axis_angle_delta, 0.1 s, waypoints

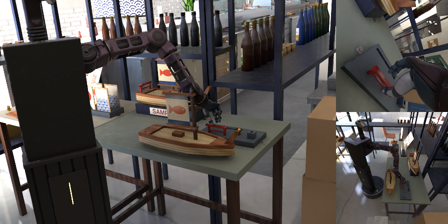R -17 -682 81, -32 -19 -93, 51 -86 0, 35, tips 12 15 104, 20 62 105, 5 63 105, -9 34 55, -18 33 50. Base. Camera -1334 80 629, 88 -36 -30, -40 -91 -8

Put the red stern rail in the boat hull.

position: -0.4 -0.3 -1.6; rotation: 0.99 0.13 0.04 0.6; gripper: 2.5; thumb: 0.0 0.4 0.0; index: 0.0 -0.6 0.0; middle: 0.0 -0.6 0.0; ring: 0.0 0.0 -0.1; little: -0.1 0.0 -0.1
base: 0.0 0.0 0.0
